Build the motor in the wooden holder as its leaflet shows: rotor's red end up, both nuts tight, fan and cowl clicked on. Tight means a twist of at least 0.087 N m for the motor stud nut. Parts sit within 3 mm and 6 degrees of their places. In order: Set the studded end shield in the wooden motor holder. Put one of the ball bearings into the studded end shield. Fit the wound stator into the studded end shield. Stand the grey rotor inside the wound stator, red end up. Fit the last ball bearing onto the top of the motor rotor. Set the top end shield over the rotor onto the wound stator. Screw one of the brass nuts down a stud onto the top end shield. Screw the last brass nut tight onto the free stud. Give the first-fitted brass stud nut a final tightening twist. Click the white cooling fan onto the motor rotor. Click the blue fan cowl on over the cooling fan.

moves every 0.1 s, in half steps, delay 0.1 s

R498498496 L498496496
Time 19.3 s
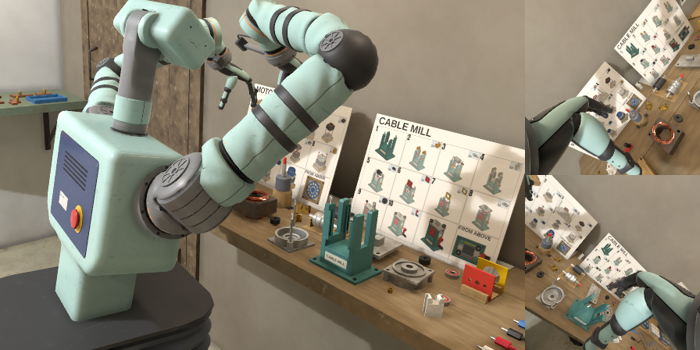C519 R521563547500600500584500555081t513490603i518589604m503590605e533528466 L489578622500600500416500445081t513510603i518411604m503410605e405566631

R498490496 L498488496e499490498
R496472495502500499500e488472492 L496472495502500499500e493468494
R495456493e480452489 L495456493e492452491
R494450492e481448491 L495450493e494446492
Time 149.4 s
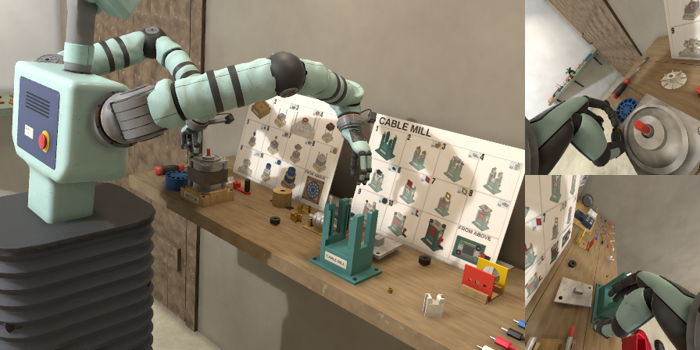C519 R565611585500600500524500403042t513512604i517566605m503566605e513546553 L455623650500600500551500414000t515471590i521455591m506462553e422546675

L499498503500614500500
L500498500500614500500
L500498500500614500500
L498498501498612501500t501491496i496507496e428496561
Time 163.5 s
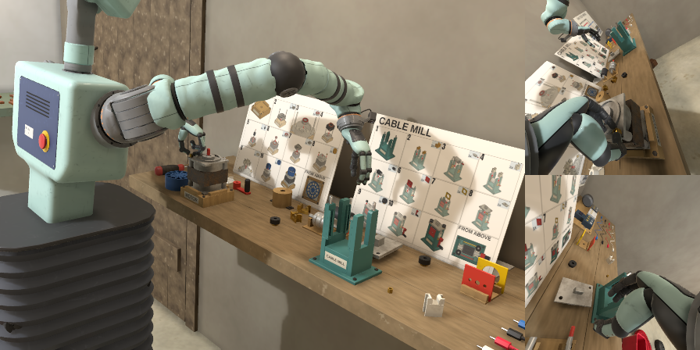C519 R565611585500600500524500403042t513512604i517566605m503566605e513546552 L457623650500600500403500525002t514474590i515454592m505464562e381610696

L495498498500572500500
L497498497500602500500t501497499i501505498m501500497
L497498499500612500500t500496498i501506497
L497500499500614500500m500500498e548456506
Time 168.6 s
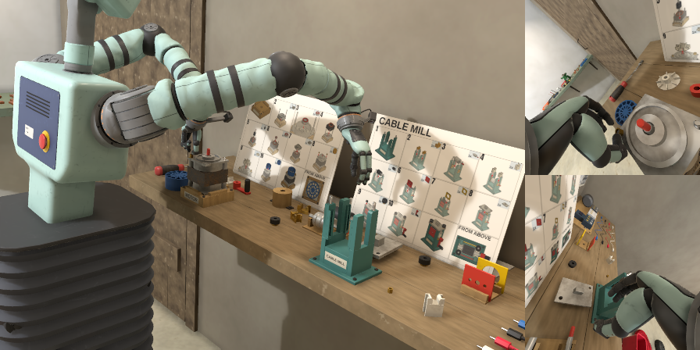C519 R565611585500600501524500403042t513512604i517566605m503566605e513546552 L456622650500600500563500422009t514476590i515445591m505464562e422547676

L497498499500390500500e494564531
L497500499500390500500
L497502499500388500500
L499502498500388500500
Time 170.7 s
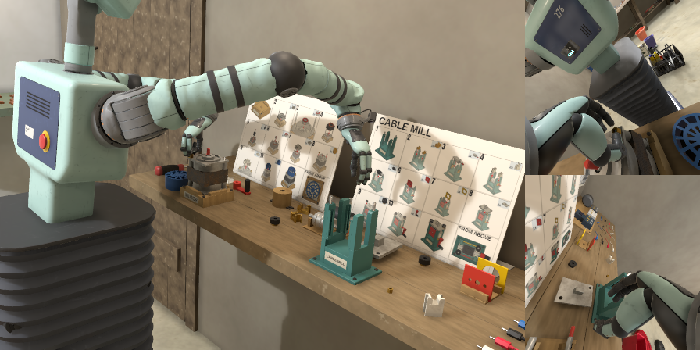C519 R565611585500600500524500403042t513512604i517566605m503566605e513546552 L456623649500600500546500589005t514474590i515448592m505464562e403586696

Li500505500
Lt500498500i500505500
Li500505500
Lt500497501i500500499
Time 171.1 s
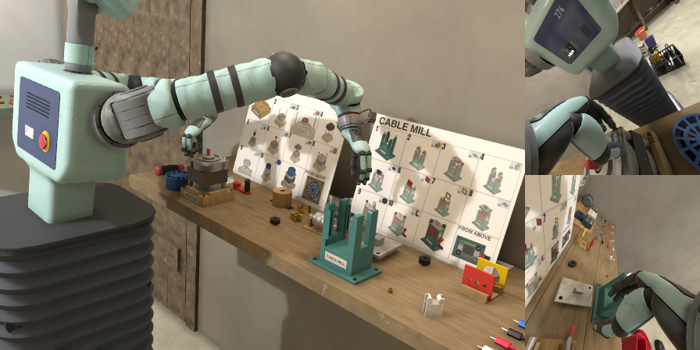C519 R565611585500600500524500403042t513512604i517566605m503566605e513546552 L456623649500600500546500589001t514471590i515452592m505464562e403586696

Lt501498499i501504498
Lt502489494i503512492m500500498
L496500502500508500500t501491495i502511494m500500497
L496500500500548500500t501490494i502512493
L496500500500590500500m500500497
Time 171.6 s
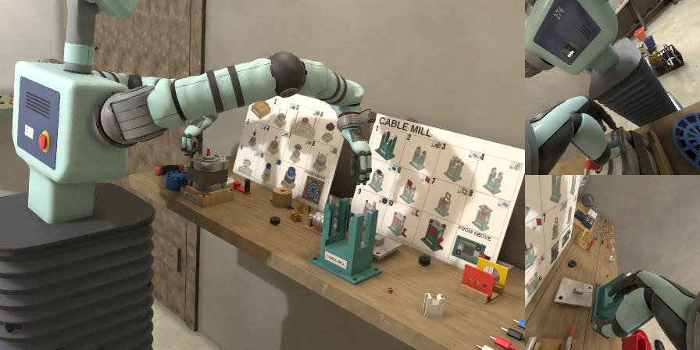C519 R565611585500600500524500403042t513512604i517566605m503566605e513546552 L456623649500600500548500588000t515471590i516452592m506464561e404585696

L496500500499608498500t502489494i500512493
L496500502499612498500t502488494m500500498
L496500502500612500500
L496500502502612499500t503486493i502513492m500499498
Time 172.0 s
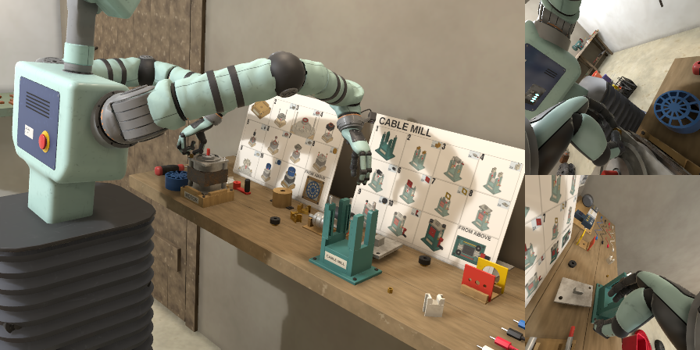C519 R565611585500600500524500403042t513512604i517566605m503566605e513546552 L456623649500600499595500531000t514471590i517453592m506464558e416568687

L496500502502614499500
L496500502502614499500t503485491i502514491e521444458
L496500502500614500500
L496500502501612502500t503484490i503515490m500500499
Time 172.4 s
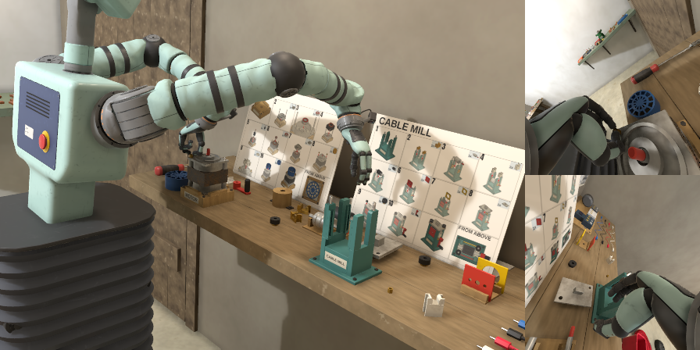C519 R565611585500600500524500403042t513512604i517566605m503566605e513546553 L456623650501600500586500449001t514471591i515453592m506463556e422553678

L497500503500612500500
L497500503500604500500t503482489i503516489m500500499e481468506
L496500502500566500500
hold
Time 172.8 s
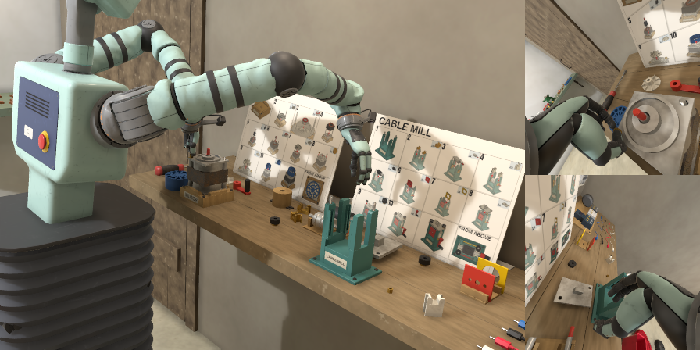C519 R565611585500600501524500403042t513512604i517566605m503566605e513546553 L456623650500600500521500402001t517472591i516453592m506463555e420543676

Lt500480488i504518488m500500499
L498500501500500500500
Lt499484491i503514491
Lt500494497i501505497
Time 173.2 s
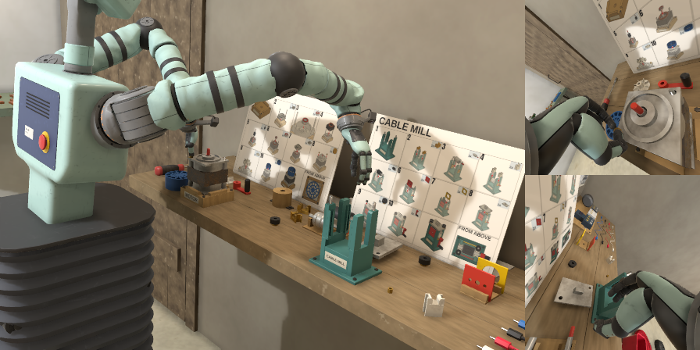C519 R565611585500600500524500403042t513512604i517566605m503566605e513546553 L455623650500600500510500401001t518472591i515453592m506463554e419542676

Lt500501500i500499500m500500501
Lt500502500i500498500
Lt500503500i500497500
Lt500503500i500497500
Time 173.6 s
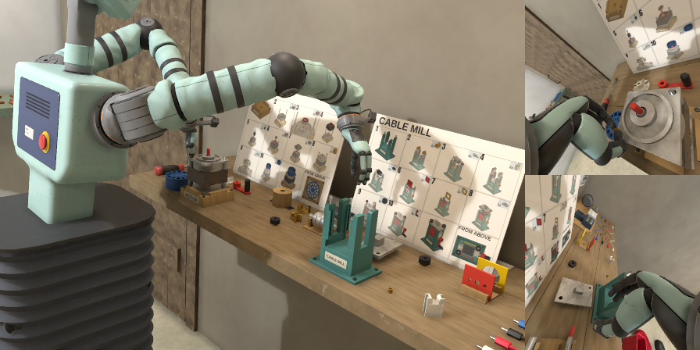C519 R565611585500600500524500403042t513512604i517566605m503566605e513546553 L456623650500600500510500401003t518473591i515452592m506463555e419542676

Lt499504500i499494500m500500501
Lt498502500m500501504
Lm500500505
Lt498499500m500500505
